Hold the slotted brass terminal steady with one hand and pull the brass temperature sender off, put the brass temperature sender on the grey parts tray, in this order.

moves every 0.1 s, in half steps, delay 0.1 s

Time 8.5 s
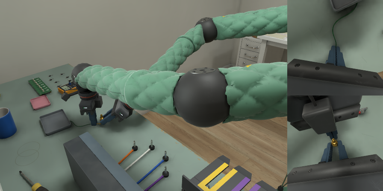C531 R448644438422562506507499600018e571584529 L439648438500600500507500600002e525563348

R512492500
R510492500
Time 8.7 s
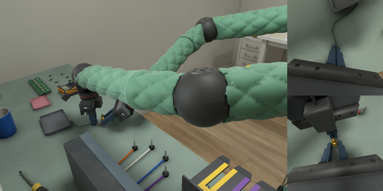C531 R449643437422562506507499600018e571583530 L439648438500600500507500600002e525563348

hold
hold
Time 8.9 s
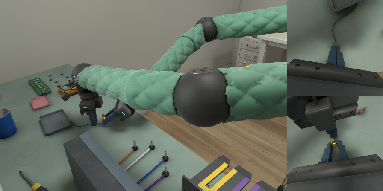C531 R450643437422562506507500600018e571583530 L439648438500600500507500600002e525563348

hold
L504496499
hold
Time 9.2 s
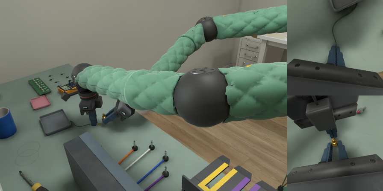C531 R450643437422562506507499600018e571583530 L439648438500600500507500600002e525563347

hold
hold
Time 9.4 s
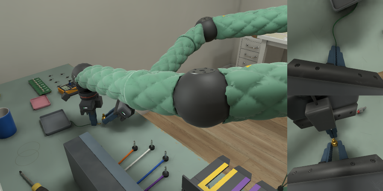C531 R450643437422562506507499600018e571583531 L439648438500600500507500600002e525563347

L502496500500500500512
hold
hold
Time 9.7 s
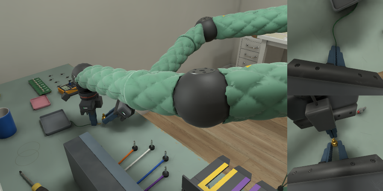C531 R450643437422562506507499600018e571583531 L439648438500600500507500600005e525563347

hold
R502494500 L502492502
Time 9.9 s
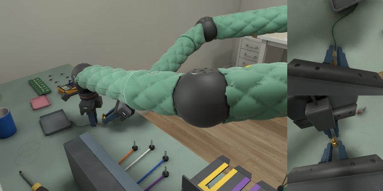C531 R450643437422562506507499600018e571583531 L439648438500600500507500600014e525563347

R500488500 L500476502
R498478500496502501500 L496454501
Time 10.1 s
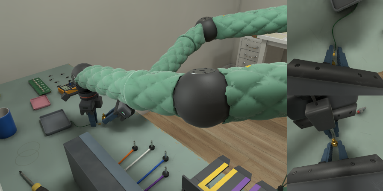C531 R450643437422562506507499600018e571583531 L439647438500600500507500600014e525562347

R494468501488508500500 L494424499
R488462500476516502500 L493402495500500502512
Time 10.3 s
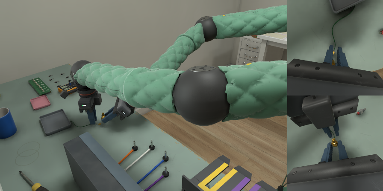C531 R449640437422562506509501600018e571582531 L438642438500600500507500600014e525559347

R478460500462526503500 L489384482
R469464499450534503500 L485390460498500500524
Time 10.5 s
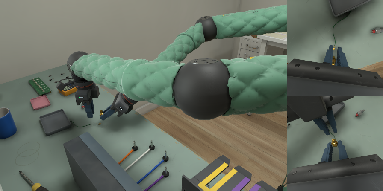C531 R448637437422562505513509599018e571583531 L437633437500600500507500600014e525555346

R462470501441542502500 L477402429
R458478501437544501500 L475428405
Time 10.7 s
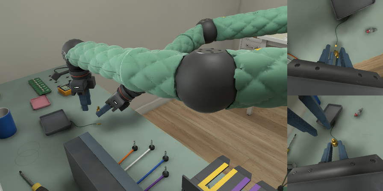C531 R444633437422563504525526593018e571586529 L436622434499600500508500600038e525550343

R455484500437544501500 L474450387
R453488500437546501500 L476460386
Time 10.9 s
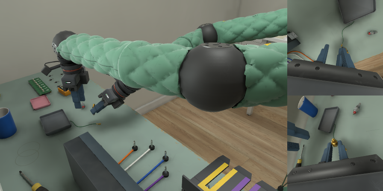C531 R440631437423564502540546580018e571591526 L433614424499600500507500600038e526546336

R454494502435548501500 L479468394
R454494502435546501500 L483474416
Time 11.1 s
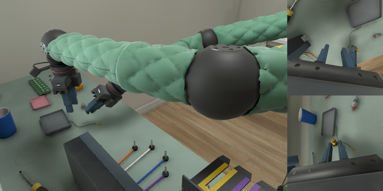C531 R434630437423564500552562559018e571596522 L430610411500600500507500600038e527545328

R454494504437546499500 L486478435500500500500
R454494502437546497500 L492480453e500500502
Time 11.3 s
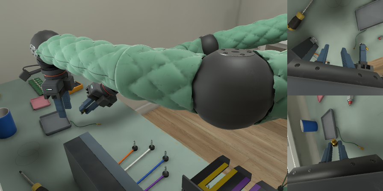C531 R428630437423564497561574527018e570603515 L427608400500600500507500600038e529544321

R454496502437548497500 L496486468e496504513
R452494503437548497500 L498490480
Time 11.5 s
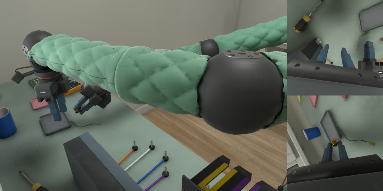C531 R423630437424565495565576499018e570607509 L426606396500600500507500600038e529542319

R454498502438548495500
R454500502438548495500e478496425
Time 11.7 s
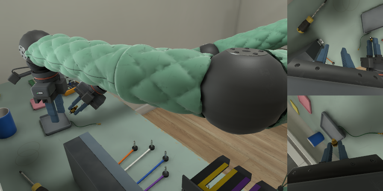C531 R419630438424565494564573477018e569608506 L426606394500600500508500600038e529542318

R454504502438548495500e477484427 L504496501
R456506504438548495500e476484423
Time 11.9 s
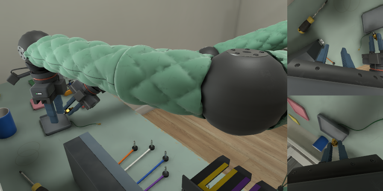C531 R412631438425566492558559444018e567608497 L426606394500600500507500600038e530542318

R460514501438548493500e475472427
R465520500439546490500e475468429
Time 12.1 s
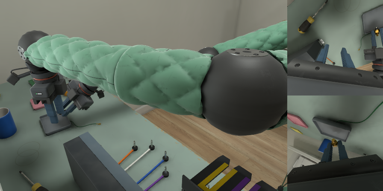C531 R408632438425566491551548428018e566608494 L426606394500600500507500600038e530542318

R474516505446542491500e480476432
R486516502454536492500e486488435
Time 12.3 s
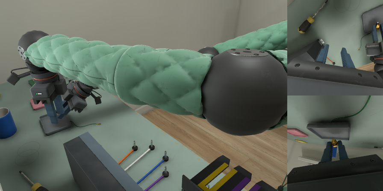C531 R404635438426566489538527412018e564605489 L426606394500600500507500600038e530542318

R492512501467528496500e488486445
R498504500479518498500e487480460
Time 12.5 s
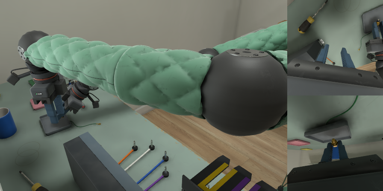C531 R401638438427567487524507403018e563606484 L426606394500600500507500600038e530542318

R502498502489508498500
R503496504496502499500
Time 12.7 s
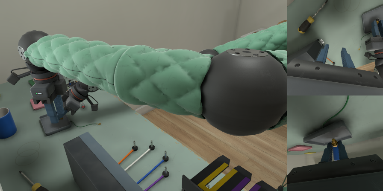C531 R401638438426566487518501402018e563605484 L426606394500600500507500600038e530542318

hold
hold
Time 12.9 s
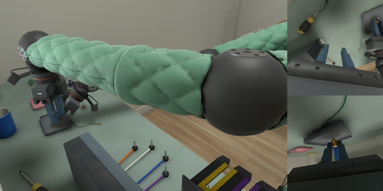C531 R401639438427567486518500402018e563605484 L426606394500600500507500600038e530542318

R506498501
R506504501
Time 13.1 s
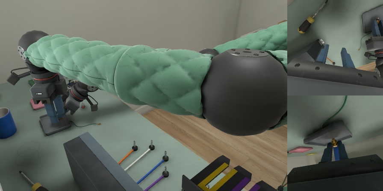C531 R401639438427566486518500402018e563605484 L426606394500600500507500600038e530542318

R507510503
R504514501
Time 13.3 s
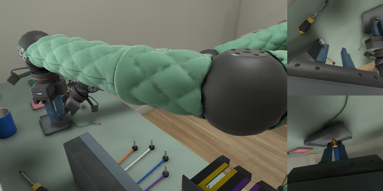C531 R401640438427567486518500402018e563606484 L426606394500600500507500600038e530542318

R504514501
R504512499
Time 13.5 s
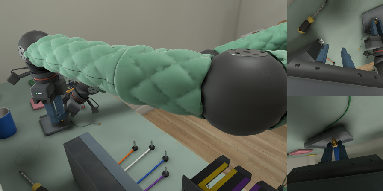C531 R401643438427566486518500402018e564606483 L426606394500600500507500600038e530542318

R506506501
R506502501
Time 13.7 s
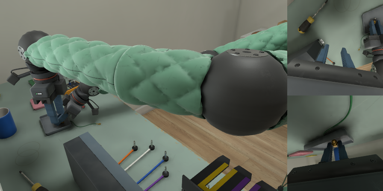C531 R401644438427566486518500402018e564607483 L426606394500600500507500600038e530542318

hold
L502496502
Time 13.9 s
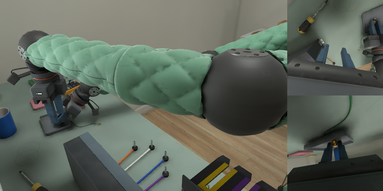C531 R401644438426566486518500402018e564607483 L426606394500600500507500600038e530542318

hold
hold
R507494503500500500500
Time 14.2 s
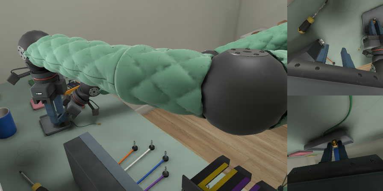C531 R401644438426566486518500402018e564607483 L426606394500600500507500600038e529542318

hold
hold
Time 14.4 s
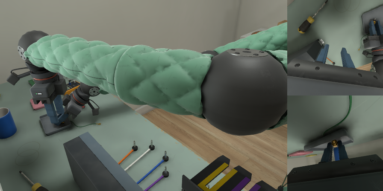C531 R401644438426566486518500402018e564607484 L426606394500600500507500600038e529542318

hold
R504496501500500500520
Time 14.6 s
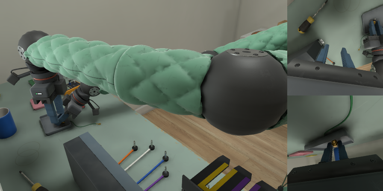C531 R401644438426566486518500402018e564607484 L426606394500600500507500600038e530542318

hold
hold
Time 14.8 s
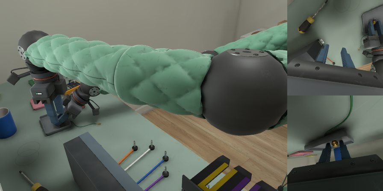C531 R401644438426566486518500402038e564607484 L426606394500600500507500600038e530542318

hold
hold
R509484503
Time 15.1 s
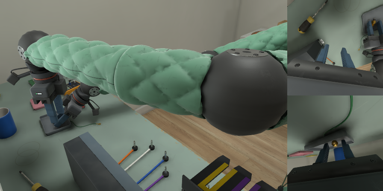C531 R401644438426566486518500402038e564607484 L426606394500600500507500600038e530542318

R517472503
R528452507
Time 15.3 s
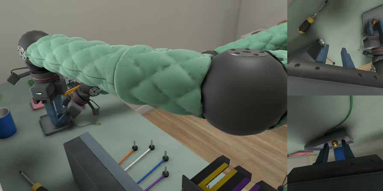C531 R401643438426566486518500402038e564607484 L426606394500600500507500600038e530542318

R538436509
R549422512
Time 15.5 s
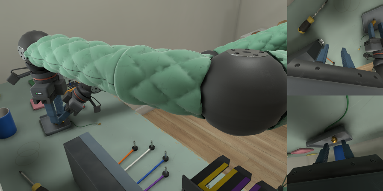C531 R404639439426566487518500402038e565609488 L426606394500600500507500600038e530542318

R555416513
R553422513
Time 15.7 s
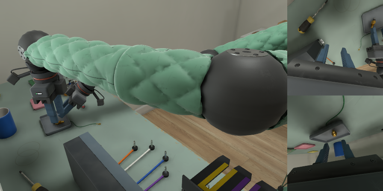C531 R409631440426566487518500402038e567610495 L426606394500600500507500600038e530542318

R549430512
R538448507
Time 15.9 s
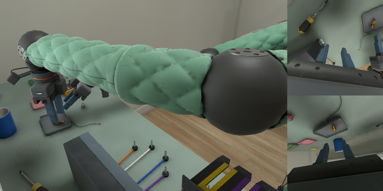C531 R414623441426566487518500402038e569610501 L426605394500600500507500600038e530542318

R527464505
R517480503
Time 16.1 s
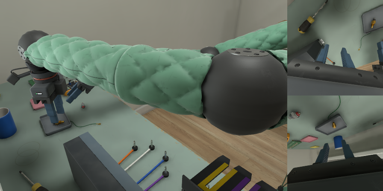C531 R419617442426566486518500402038e570611506 L426606394500600500507500600038e529542318

hold
hold
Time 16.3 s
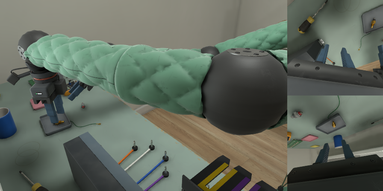C531 R420616443426566486518500402038e570611506 L426606394500600500507500600038e529542318

hold
hold
